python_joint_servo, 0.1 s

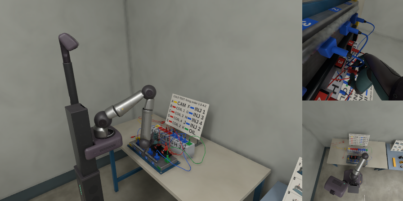R joints 26 63 -12 125 -61 -85 -77, 467 -91 120, 90 -17 -40, 18 98 0, 2, tips 17 35 106, 19 58 108, 7 46 62, -10 43 56, -22 42 51. Torso joints 805. Base. Camera -355 -1091 903, 57 76 -32, 79 -61 -4
arm.servo_j([0.460, 1.106, -0.214, 2.184, -1.068, -1.480, -1.346])
arm.gripper.move(0.002)
arm.move_thumb(0.017, 0.035, 0.106)
arm.move_index(0.019, 0.058, 0.108)
arm.move_middle(0.007, 0.046, 0.062)
arm.move_ring(-0.010, 0.043, 0.056)
arm.move_little(-0.022, 0.042, 0.051)
torso.move(0.805)
base.move(0.000, 0.000, 0.000)

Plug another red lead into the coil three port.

arm.servo_j([0.464, 1.136, -0.209, 2.168, -1.062, -1.487, -1.359])
arm.gripper.move(0.000)
arm.move_thumb(0.018, 0.043, 0.102)
arm.move_index(0.020, 0.049, 0.103)
arm.move_ring(-0.010, 0.044, 0.056)
arm.move_little(-0.021, 0.042, 0.051)
